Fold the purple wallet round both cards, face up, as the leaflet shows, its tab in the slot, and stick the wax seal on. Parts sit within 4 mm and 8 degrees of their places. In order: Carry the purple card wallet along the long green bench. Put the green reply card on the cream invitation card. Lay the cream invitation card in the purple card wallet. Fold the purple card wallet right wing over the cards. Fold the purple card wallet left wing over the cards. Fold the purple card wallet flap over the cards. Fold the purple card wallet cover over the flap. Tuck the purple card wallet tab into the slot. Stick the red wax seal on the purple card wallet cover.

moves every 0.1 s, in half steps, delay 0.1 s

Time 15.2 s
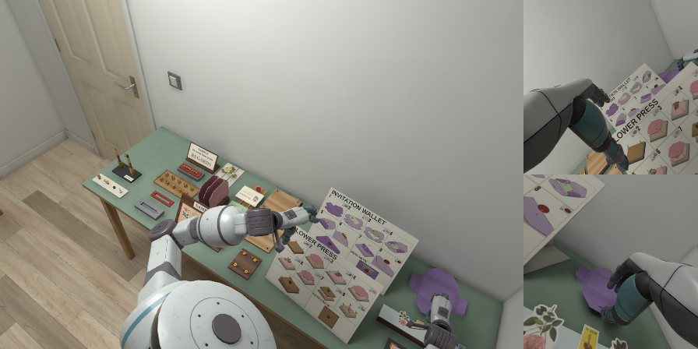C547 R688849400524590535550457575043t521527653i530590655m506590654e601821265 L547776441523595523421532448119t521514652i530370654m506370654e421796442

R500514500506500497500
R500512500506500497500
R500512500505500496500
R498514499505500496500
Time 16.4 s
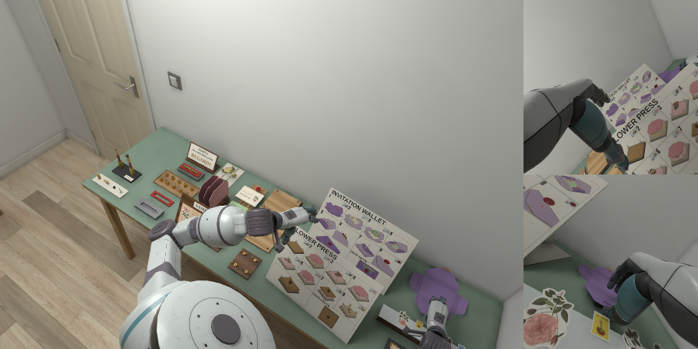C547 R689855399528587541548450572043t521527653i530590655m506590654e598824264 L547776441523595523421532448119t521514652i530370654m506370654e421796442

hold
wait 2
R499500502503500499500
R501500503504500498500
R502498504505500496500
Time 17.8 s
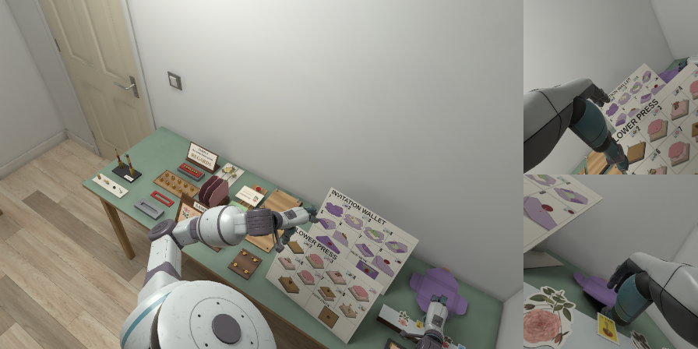C547 R691853402537575555542434562044t521525653i530590655m506590654e596826262 L547776441523595523421532448119t521514652i530370654m506370654e421796442

R504500505508500495500
R502500504508500495500
R501500503
hold
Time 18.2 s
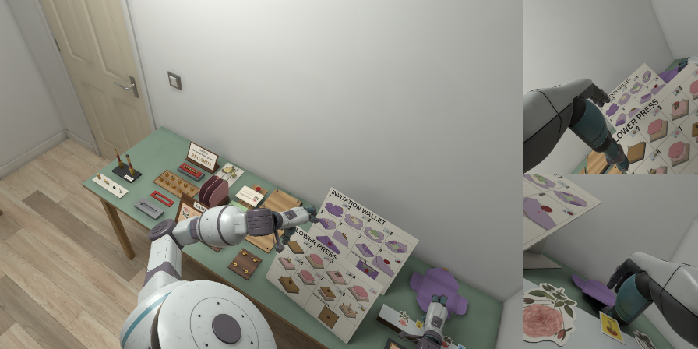C547 R691853404539570559539429558044t521526653i530590655m506590654e596826262 L547776441523595523421532448119t521514652i530370654m506370654e421796442

hold
hold
R498500499t500503500i500496500m500497500
R498498499t500505500i500494500m500495500
Ri500494500
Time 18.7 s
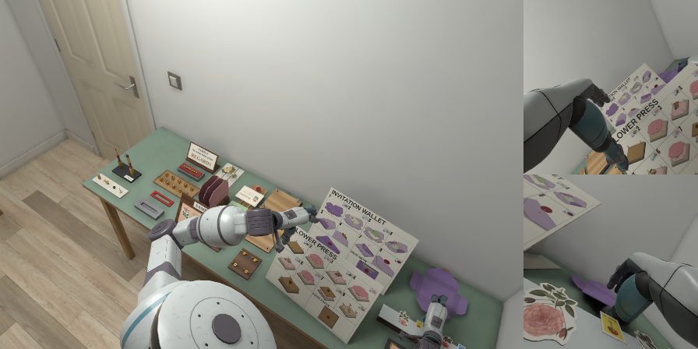C547 R691853404540570559539429558041t521527653i530588655m506588654e596826262 L547776441523595523421532448119t521514652i530370654m506370654e421796442

R499498497t500504500i500494500m500495500
R499498497t500504500i500494500m500495500
Ri500494500m500495500
R498496499t500504500i500494500m500495500
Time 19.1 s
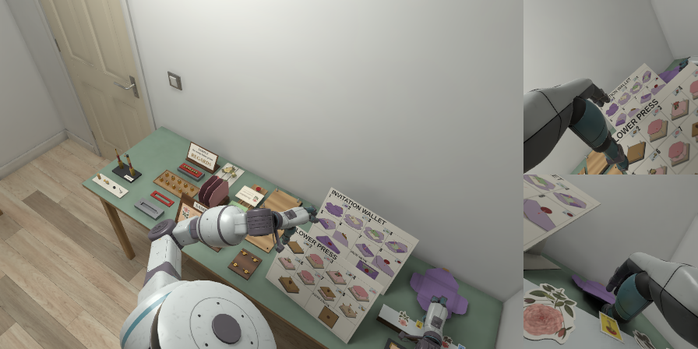C547 R691852403540570559539429558029t521532653i530580655m506582654e596826262 L547776441523595523421532448119t521514652i530370654m506370654e421796442

Rt500504500i500494500m500495500
R498498499t500504500i500494500m500495500
R498498499t500504500i500493500m500495500
Rt500505500i500493500m500495500
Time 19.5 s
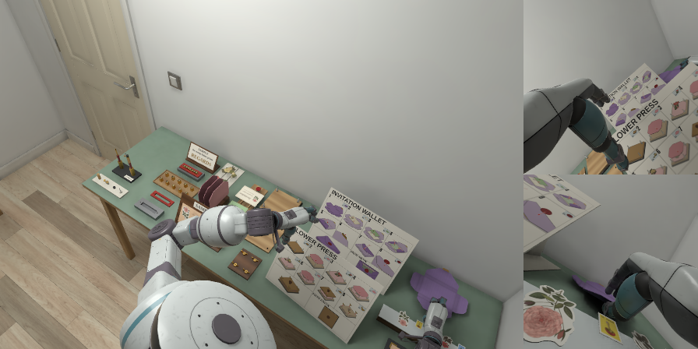C547 R691852403540570559539429558018t522536653i530573655m506576654e596826262 L547776441523595523421532448119t521514652i530370654m506370654e421796442

R498498499t500505500i500493499m500495500
R498496499t500505500i500495499m500495500
Rt500505500m500495500
R501500498t500505500m500495500
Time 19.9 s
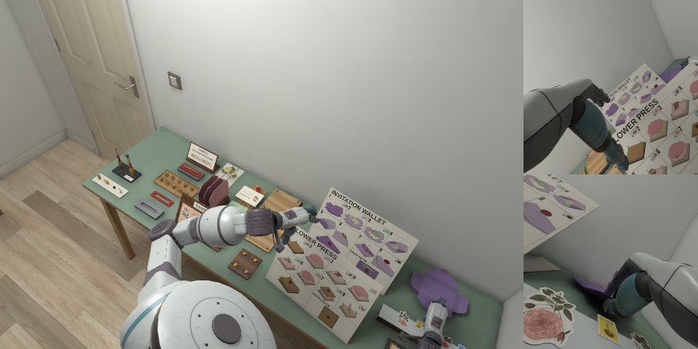C547 R691851403540570559539429558005t522542653i530565654m506570655e595826261 L547776441523595523421532448119t521514652i530370654m506370654e421796442

Rt500505500m500495500
Rt500503499i500499499m500500499
R500500500t500508497i500494498m500499498
Rt501513495i500490496m500497498
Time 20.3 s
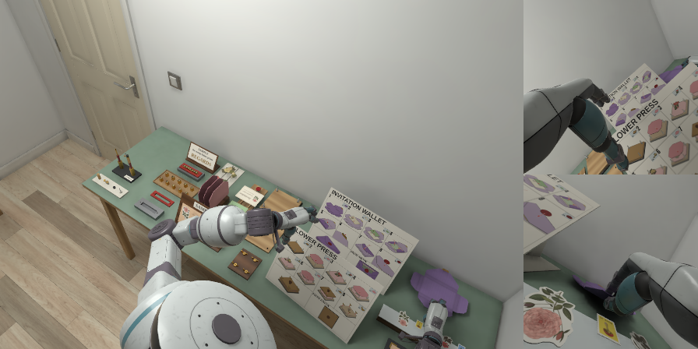C547 R691851402540570559539429558000t522546653i530565654m506566654e595826261 L547776441523595523421532448119t521514652i530370654m506370654e421796442

Rt501514495i500489496m500496498
Rm500496498
Ri499490496m500496498
hold
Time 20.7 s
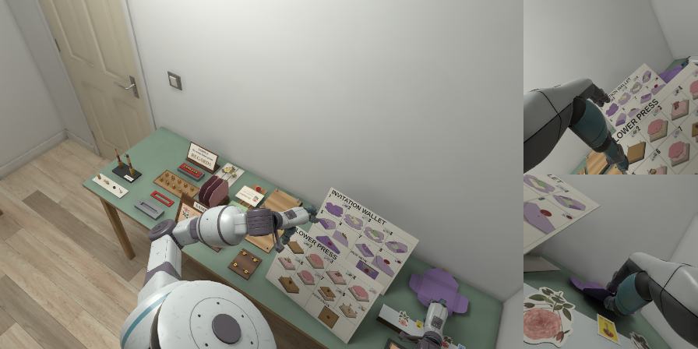C547 R691851402540570559539429558000t522547652i530563654m506565653e595826261 L547776441523595523421532448119t521514652i530370654m506370654e421796442

hold
R498498499
R498494496
R496490495
R497486494
R495482492
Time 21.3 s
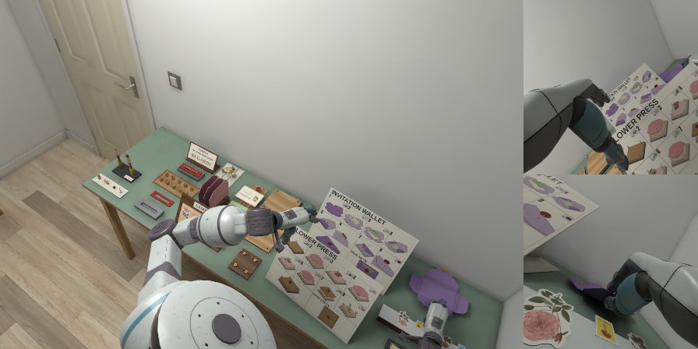C547 R690850402540570559539429558000t522547652i530563654m506565653e595827260 L547776441523595523421532448119t521514652i530370654m506370654e421796442

R494478490
R491474488
R491470488501500498500
R489464487504500498500
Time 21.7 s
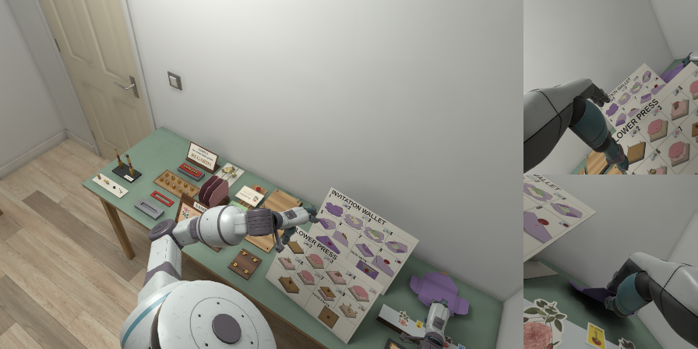C547 R689845400540570559539429558000t522548652i530563654m506565653e593828258 L547776442523595523421532448119t521514652i530370654m506370654e421796442

R489458484504500498500
R489452484506500497500
R487448483508500495500
R488442481508500495500
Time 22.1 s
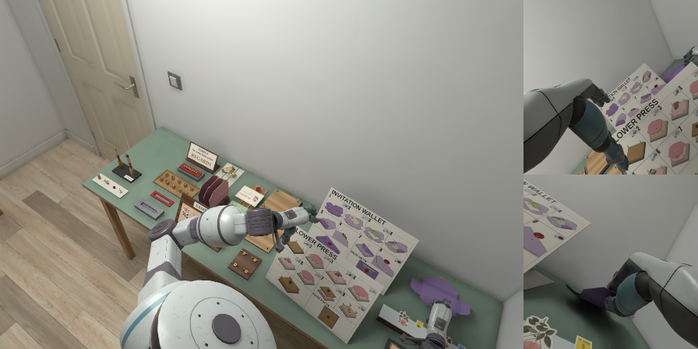C547 R686836396541567562538426556000t522548652i530563654m506565653e591830254 L547776441523595523421532448119t521514652i530370654m506370654e421796442

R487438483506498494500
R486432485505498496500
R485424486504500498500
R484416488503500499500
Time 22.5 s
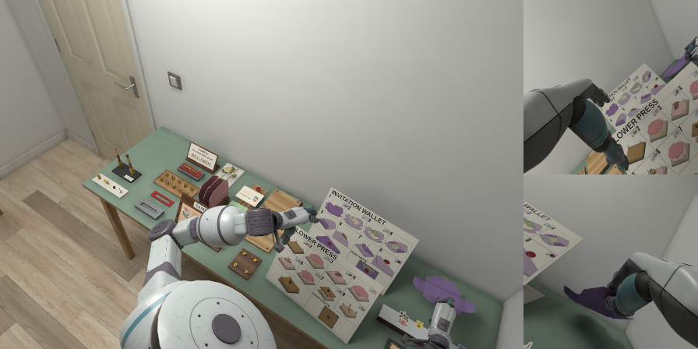C547 R684822392543563565534422553000t522548652i530563654m506565653e590830250 L547776441523595523421532448119t521514652i530370654m506370654e421796442

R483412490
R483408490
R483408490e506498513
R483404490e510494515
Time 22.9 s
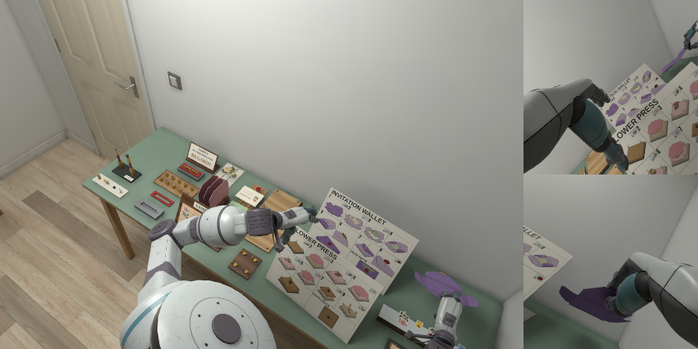C547 R680803390543562565534422552000t521548652i530563654m506565653e590830250 L547776442523595523421532448119t521514652i530370654m506370654e421796442

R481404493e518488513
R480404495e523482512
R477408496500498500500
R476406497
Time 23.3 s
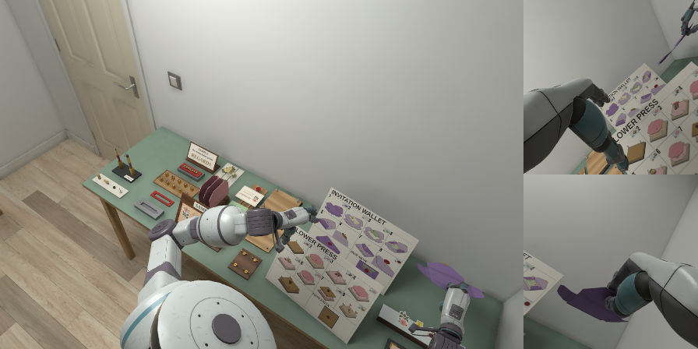C547 R675783388543562565534422552000t521548652i530563654m506566653e594827254 L547777441523595523421532448119t521514652i530370654m506370654e421796442

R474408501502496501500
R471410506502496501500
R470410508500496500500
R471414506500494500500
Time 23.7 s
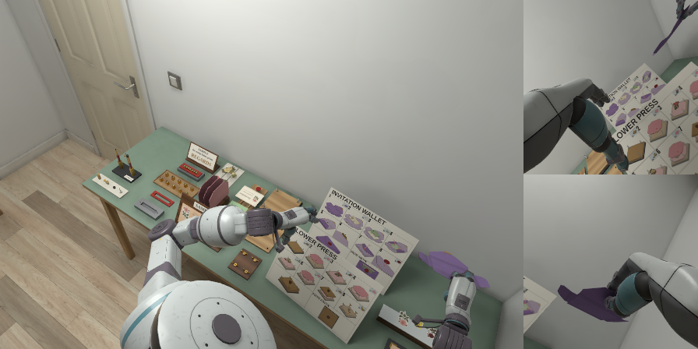C547 R669762388542562567533421552000t521548652i530563654m506566653e601821258 L547776441523595523421532448119t521514652i530370654m506370654e421796442

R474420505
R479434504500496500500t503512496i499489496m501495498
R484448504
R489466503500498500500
